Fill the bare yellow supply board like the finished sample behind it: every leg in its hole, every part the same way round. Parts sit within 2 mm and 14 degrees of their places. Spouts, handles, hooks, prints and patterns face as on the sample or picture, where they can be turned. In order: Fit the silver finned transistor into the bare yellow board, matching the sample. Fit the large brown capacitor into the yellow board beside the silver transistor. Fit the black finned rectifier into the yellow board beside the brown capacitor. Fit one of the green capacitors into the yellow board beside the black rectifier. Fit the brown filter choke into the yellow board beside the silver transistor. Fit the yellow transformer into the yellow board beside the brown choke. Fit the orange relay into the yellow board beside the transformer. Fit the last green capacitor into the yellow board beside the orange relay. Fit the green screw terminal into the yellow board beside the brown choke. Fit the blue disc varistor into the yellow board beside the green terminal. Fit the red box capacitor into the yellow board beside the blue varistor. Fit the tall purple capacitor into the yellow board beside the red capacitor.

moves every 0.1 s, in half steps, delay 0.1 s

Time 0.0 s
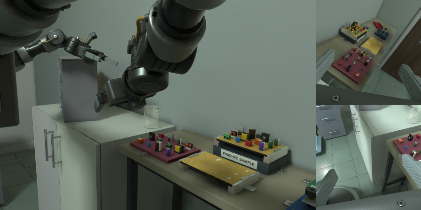C512 R471538417464548580587485547110e507475307 L444518540582528450454483413110e332521549

hold
E510498
E535492
E568486
E593480
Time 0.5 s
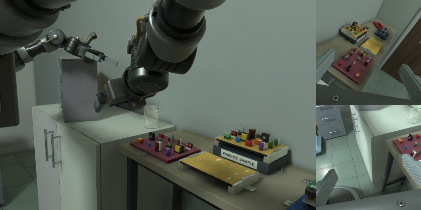C512 R471538417464548580587485547110e507475307 L444518540582528451454483413110e332521549

E601479
E587481
E557488
hold
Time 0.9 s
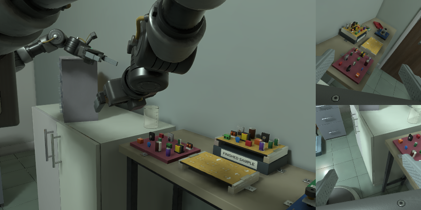C512 R471538417464547580587485547110e507475307 L444518540582528450454483413110e332521549

hold
hold
hold
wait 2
L489500488
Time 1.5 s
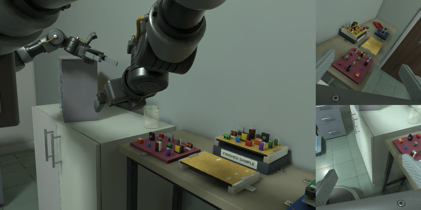C512 R471538417464547580587485547110e507475307 L444518540582528450454483413110e332521549

L476500474
L455498460
L442498447e419478476
L437498438e425494471
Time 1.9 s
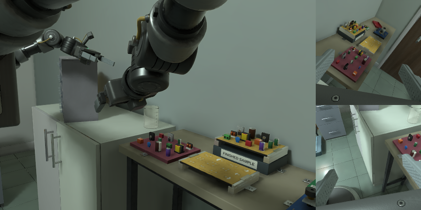C512 R472539418464547580587485547110e507475307 L439519535582528451454483413110e325520548

L439500437e445530467
L441500440e460554464
L439502441
L441502445
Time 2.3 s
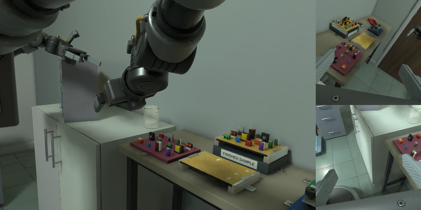C512 R471539417464547580587485547110e507475307 L427518522582528451454483413110e312524541

L452502455
L469500471
L487500487
hold
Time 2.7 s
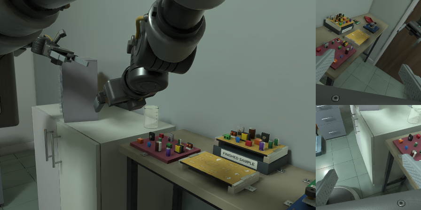C512 R471538417464547580587485547110e507475307 L417518513582528451454483413110e308533535

hold
hold
E499500
E487502
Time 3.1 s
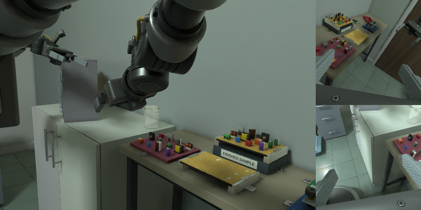C512 R471539418464548580587485547110e507475307 L417518513582528450454483413110e307534534

E461507
E428513
E395518
E371522
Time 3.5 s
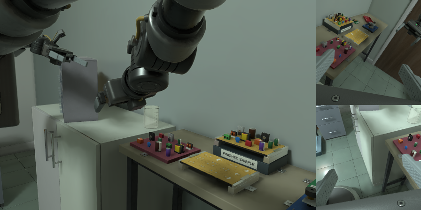C512 R471538417464547580587485547110e507475307 L417518513582528450454483413110e308534534

E361524
E365524
E383521
E414515
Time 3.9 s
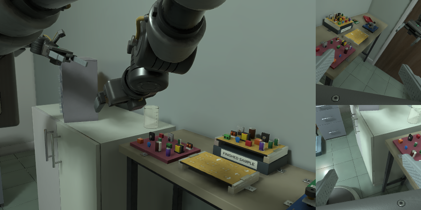C512 R471538417464547580587485547110e507475307 L417518513582528450454483413110e308534534

hold
hold
hold
hold
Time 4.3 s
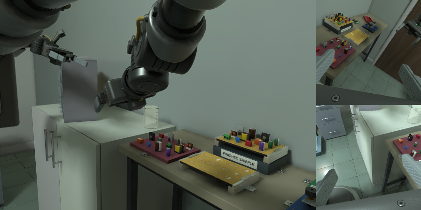C512 R471538417464547580587485547110e507475307 L417518513582528450454483413110e308534534

hold
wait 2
B501500502
B506500512
B514500528
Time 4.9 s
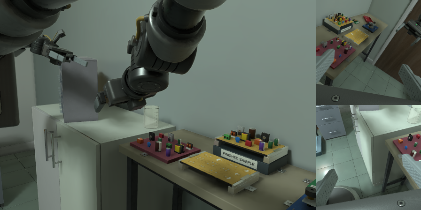C512 R471538418464547580587485547110e507475307 L417518513582528450454483413110e307534534

L502502504 B522501545
R503502508 B529501558
B532502564
L499502504 B533502566
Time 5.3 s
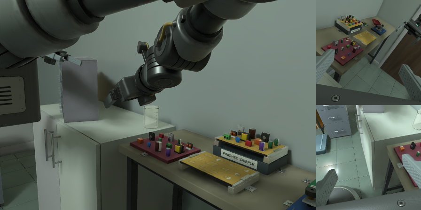C512 R475538434455547576580485557110e524475329 L409518522588528461464483408110e298534530

B532502564
B527501554
B520501540
B512501524
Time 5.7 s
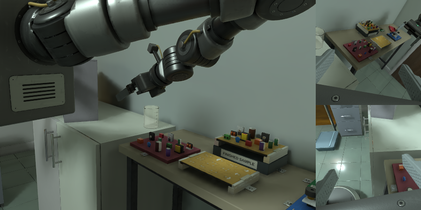C512 R477539458443548567570485570110e544475366 L397519534593528476480483403110e285534522

L501498494
R500498491
hold
hold
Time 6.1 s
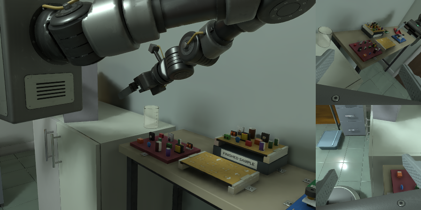C512 R476539466439548563565485574110e548475374 L392519537594528482486483402110e283534519

hold
hold
hold
hold
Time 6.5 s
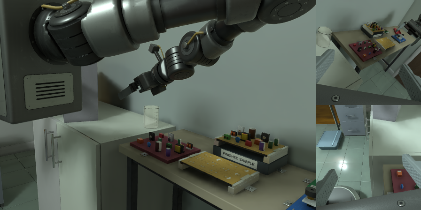C512 R477539466439548563565485574110e548475374 L393519537594528482486483402110e283534520

L501498498
hold
hold
R506500501496502500500
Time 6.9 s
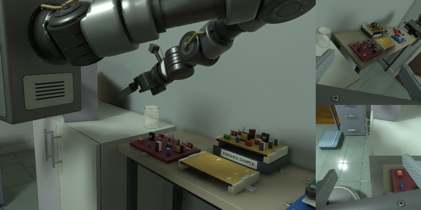C512 R476538466439547563565485574110e548475374 L393518537594528482486483402110e283534520

R513498497489506499500 L498500499
R523494494482512500500
R530494493476518499500
R538492492470524498500
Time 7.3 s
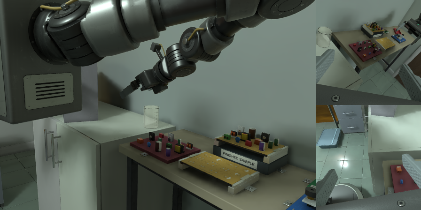C512 R479538465442552562568490572110e547473372 L393519537594528482486483402110e283534520

R543492490465530498500e486466484
R548492488465534498500e487476480 L500500500
R550490489466536497500e490482488
R552490490467538495500e493480496
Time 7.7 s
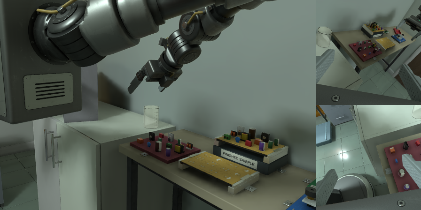C512 R488537463454566559581505558110e544466369 L392519537594528482486483403110e283534520

R552490490470540494500e494480504
R550492489471540495500e496480509
R550492489474542494500e497482516
R550492489475544492500e498482521
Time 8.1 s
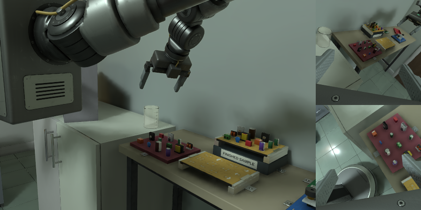C512 R497535461470578555593511535110e543463368 L393518537594528482486483402110e283534520

R550490489478544491500e494476526
R550490489479544492500e489464528
R549490491482546491500e485454530
R550492489486546488500e488462534
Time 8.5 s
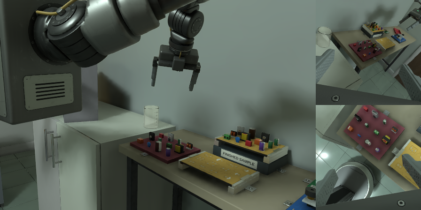C512 R509532459492589546600510499110e541458373 L393518537594528482486483402110e283534520

R550492489488546488500e489472535
R550492489491546487500
R548492488493546488500
R543490490495540487500
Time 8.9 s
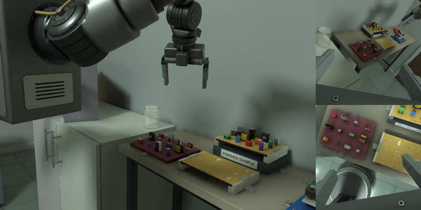C512 R519531456513592537594500466110e539451379 L393519537594528482486483402110e283534520

R536492491497534487500
R528494494498526490500
R522496495499520493500
R513498497500512496500
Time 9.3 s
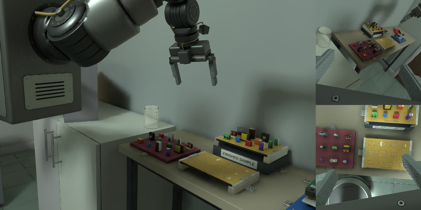C512 R527529454529591529582492443110e536446385 L392519537594528482486483402110e283534520

R505500498
hold
hold
R496490509500500500460
R493478523500500500460
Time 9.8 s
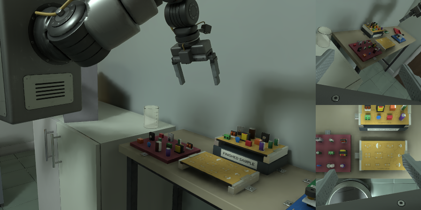C512 R528529454532591528579491439110e535445387 L393518537594528482486483402110e283534520

R487476549500502500460
R482484573502504501460e476472571
R476498598502506501460e472478598
R474510612504506502463e468488614
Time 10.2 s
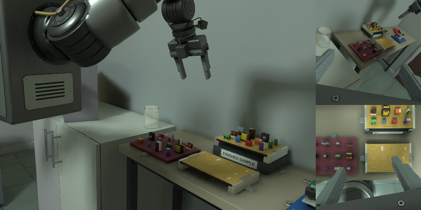C512 R526525463532591527578491438070e532441395 L393518536594528482486483402110e283534520

R471526617504508502500
R472540616506508501500
R473556609506508501500
R475570601506508501500
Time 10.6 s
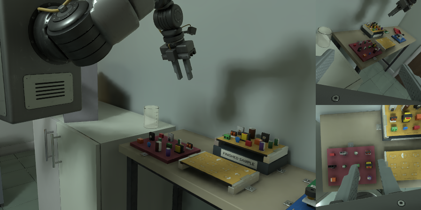C512 R520530487533590527574493433033e525441420 L392519537594528482486483402110e283534520

R477584591506508501500
R483594581506508501500e475568595
R484606568505510503500e478576585
R487612554504508502500
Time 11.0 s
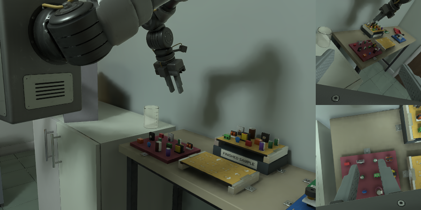C512 R516546506534590528570496429033e520453442 L392519537594528482486483402110e283534520

R492618539504508500500
R496616527504506500500
R497604514504506500500e508594529
R499588506504504502500e512586517
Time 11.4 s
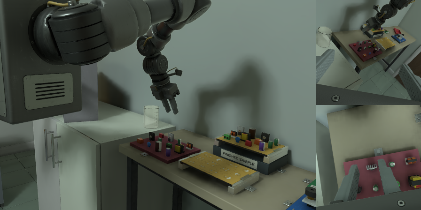C512 R513570515535589528566498425033e517471456 L392519537594528482486483402110e283534520

R502564501
R503544499
R501524498
hold
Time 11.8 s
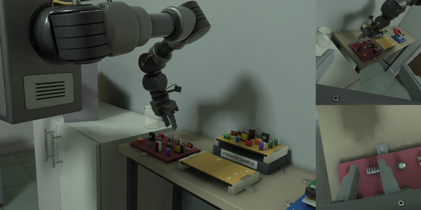C512 R513583517534589529565500424033e519484458 L393519537594528482486483402110e283534520

hold
hold
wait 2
R501508498
R500518496
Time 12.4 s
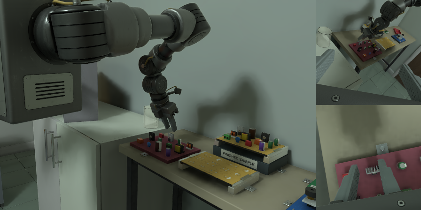C512 R513585516534589529565500424033e519485459 L393519537594528482486483402110e283534520

R502526492501500498500
R504530493e508532497
R503532495e509536495
R502530496e509538495
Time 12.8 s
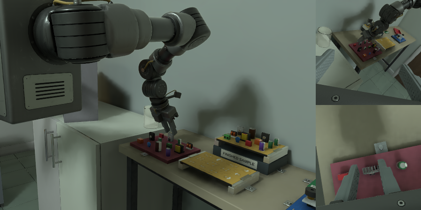C512 R513590515535589530565500424033e520489459 L392518537594528482486483402110e283534520

R500522500
R500516500
R500508500
hold
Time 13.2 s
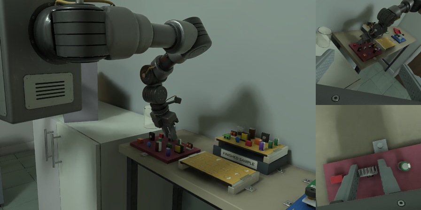C512 R514595515535589530565500424033e521495458 L393518537594528482486483402110e283534520

hold
R500500500
hold
R500500500500502500488
hold
